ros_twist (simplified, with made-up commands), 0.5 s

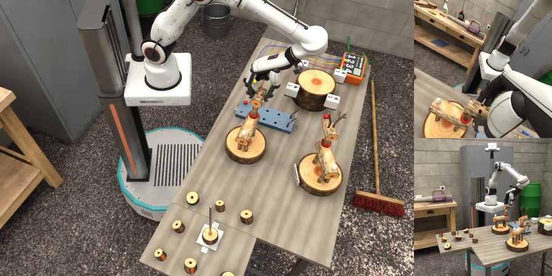R 465 -213 1103, -9 -15 -98, -90 43 2, 36, tips 21 37 177, 34 94 178, 8 93 178, -14 60 80, -31 59 72. Base. Camera 244 -1112 2026, 1 60 -80, 100 -2 0

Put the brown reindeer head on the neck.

twist: {linear: {x: -0.001, y: 0.006, z: -0.024}, angular: {x: -0.02, y: 0.00, z: 0.00}}
gripper: {position: 0.021}
thumb: {thumb_x: 0.000, thumb_y: 0.000, thumb_z: 0.000}
index: {index_x: 0.000, index_y: 0.000, index_z: 0.000}
middle: {middle_x: 0.000, middle_y: 0.000, middle_z: 0.000}
ring: {ring_x: 0.000, ring_y: 0.000, ring_z: 0.000}
little: {little_x: 0.000, little_y: 0.000, little_z: 0.000}
cmd_vel: {linear: {x: 0.000, y: 0.000}, angular: {z: 0.000}}
